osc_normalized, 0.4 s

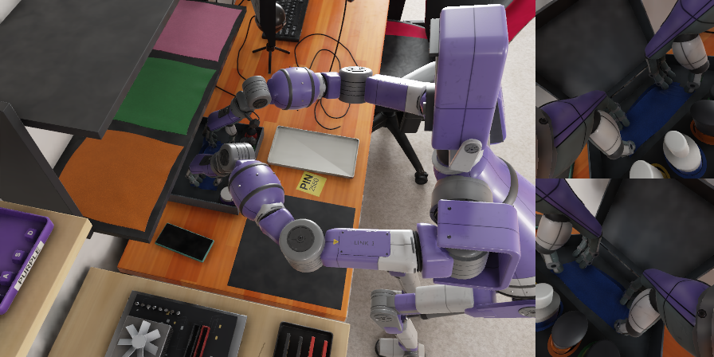R 714 -159 32, 2 4 -100, 98 21 3, 29, tips 15 25 125, 21 69 126, 4 69 125, -13 70 122. L 712 -23 32, 4 -3 -100, -98 21 -5, 29, tips 15 -25 124, 21 -68 125, 4 -69 125, -12 -70 121. Base. Camera 363 683 1128, 14 -56 -82, -97 -23 -1

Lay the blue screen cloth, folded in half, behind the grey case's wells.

[-0.001, -0.001, -0.052, 0.000, 0.000, 0.000, 0.39, 0.000, 0.000, 0.000, 0.000, 0.000, 0.000, 0.000, 0.000, 0.000, 0.000, 0.000, 0.000, -0.001, -0.002, -0.048, 0.000, 0.000, 0.000, 0.40, 0.000, 0.000, 0.000, 0.000, 0.000, 0.000, 0.000, 0.000, 0.000, 0.000, 0.000, 0.000, 0.000, 0.000, 0.000]
